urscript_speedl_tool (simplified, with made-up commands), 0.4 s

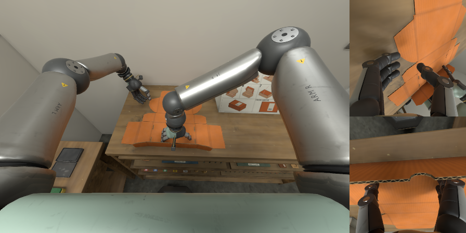R 7 572 287, 2 99 14, -100 1 4, 126, tips 0 -76 145, 23 74 147, 0 74 146, -23 74 146. L -186 537 547, 51 82 -25, 77 -56 -29, 37, tips 0 30 145, 23 -25 147, 0 -25 146, -23 -25 146. Base. Head 0 53. Camera 594, 0 80 60, 100 0 0

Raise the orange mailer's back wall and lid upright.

right: speedl(in_tool([0.008, -0.002, 0.034, 0.00, 0.00, 0.00]), a=5)
right: rq_move(0)
right: set_thumb([0.000, 0.000, 0.000])
right: set_index([0.000, 0.000, 0.000])
right: set_middle([0.000, 0.000, 0.000])
right: set_ring([0.000, 0.000, 0.000])
left: speedl(in_tool([0.012, -0.011, 0.018, -0.01, 0.01, 0.04]), a=5)
left: rq_move(188)
left: set_thumb([0.000, -0.008, 0.002])
left: set_index([0.000, 0.000, 0.000])
left: set_middle([0.000, 0.001, -0.001])
left: set_ring([0.000, -0.003, 0.000])
set_base([0.000, 0.000, 0.000])
set_head([0.00, 0.00])
